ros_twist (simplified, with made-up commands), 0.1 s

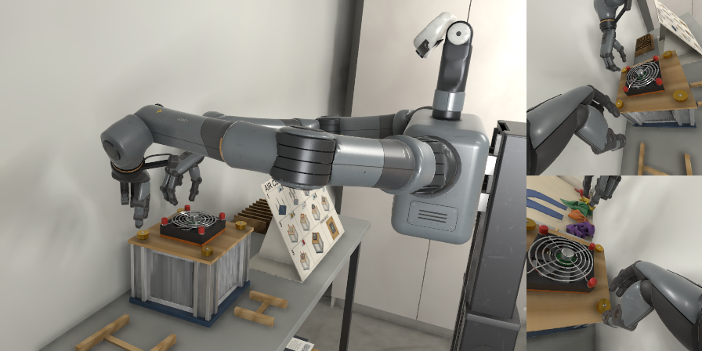R 691 37 227, -1 0 -100, 57 82 0, 37, tips 16 20 123, 26 74 124, 6 74 125, -13 40 66. L 640 319 282, 0 0 -100, -50 87 0, 19, tips 17 -21 124, 26 -71 126, 6 -44 75, -13 -41 66. Base. Camera 61 1182 697, 32 -90 -29, -94 -35 6

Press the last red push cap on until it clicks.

right_twist: {linear: {x: 0.002, y: -0.002, z: -0.016}, angular: {x: 0.00, y: 0.00, z: 0.00}}
right_gripper: {position: 0.038}
right_thumb: {thumb_x: 0.000, thumb_y: 0.000, thumb_z: 0.000}
right_index: {index_x: 0.000, index_y: 0.000, index_z: 0.000}
right_middle: {middle_x: 0.000, middle_y: 0.000, middle_z: 0.000}
right_ring: {ring_x: 0.000, ring_y: 0.000, ring_z: 0.000}
left_twist: {linear: {x: 0.000, y: 0.000, z: 0.000}, angular: {x: 0.00, y: 0.00, z: 0.00}}
left_gripper: {position: 0.020}
left_thumb: {thumb_x: 0.000, thumb_y: 0.000, thumb_z: 0.000}
left_index: {index_x: 0.000, index_y: 0.000, index_z: 0.000}
left_middle: {middle_x: 0.000, middle_y: 0.000, middle_z: 0.000}
left_ring: {ring_x: 0.000, ring_y: 0.000, ring_z: 0.000}
cmd_vel: {linear: {x: 0.000, y: 0.000}, angular: {z: 0.00}}
